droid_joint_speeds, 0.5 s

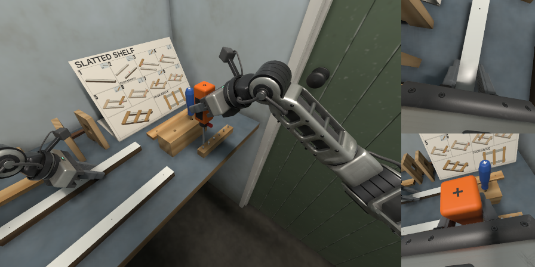R joints 49 28 -41 112 -131 71 12, 522 -28 197, 58 58 -58, 71 -71 0, 42. L joints 13 68 -26 109 -102 53 -20, 444 298 20, 42 -40 -82, -68 -73 0, 33. Torso joints 377. Base. Camera 123 -5 456, 74 -5 -68, -6 -100 0

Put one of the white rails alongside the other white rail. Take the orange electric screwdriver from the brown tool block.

[0.00, 0.00, 0.00, 0.00, 0.00, 0.00, 0.00, 0.99, -0.02, 0.00, 0.00, 0.00, 0.01, -0.02, -0.01, 0.57, 0.000, 0.000, 0.000, 0.000]
